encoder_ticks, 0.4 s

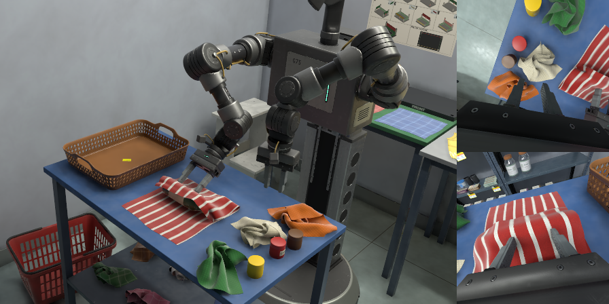R joints 99 -4 -142 114 -68 -60 38, 574 -122 52, 82 0 -57, 0 -100 0, 70. L joints 127 15 -140 102 -45 27 -173, 540 189 181, 0 -1 -100, 25 -97 1, 34. Torso joints 702. Base. Camera 1591 918 947, -67 -58 -47, -68 73 7
3179,2002,431,3340,1274,1370,2480,70,3488,2216,458,3210,1535,2358,83,34,702,0,0,2048

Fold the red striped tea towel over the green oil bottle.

3177,2020,424,3307,1356,1373,2386,70,3488,2215,458,3209,1535,2359,83,34,702,0,0,2048
